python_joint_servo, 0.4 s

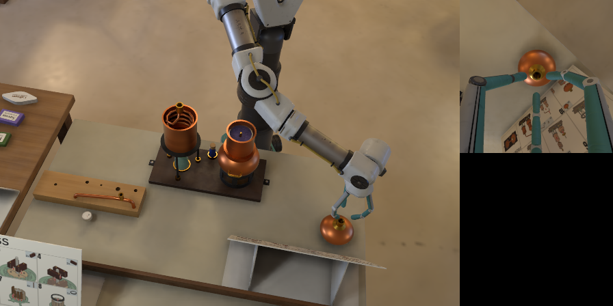R joints 66 5 -83 45 -110 76 -121, 616 43 134, 0 0 -100, 95 -32 0, 42, tips 0 -27 199, 24 14 200, -24 14 200. Torso joints 484. Base. Camera 1180 -602 1365, -57 24 -79, 32 95 6
arm.servo_j([1.158, 0.094, -1.457, 0.784, -1.922, 1.329, -2.106])
arm.gripper.move(0.042)
arm.move_thumb(0.000, -0.027, 0.199)
arm.move_index(0.024, 0.014, 0.200)
arm.move_middle(-0.024, 0.014, 0.200)
torso.move(0.484)
base.move(0.000, 0.000, 0.000)

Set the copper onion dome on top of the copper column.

arm.servo_j([1.117, 0.050, -1.463, 0.675, -1.932, 1.266, -2.160])
arm.move_index(0.024, 0.014, 0.199)
arm.move_middle(-0.023, 0.013, 0.200)
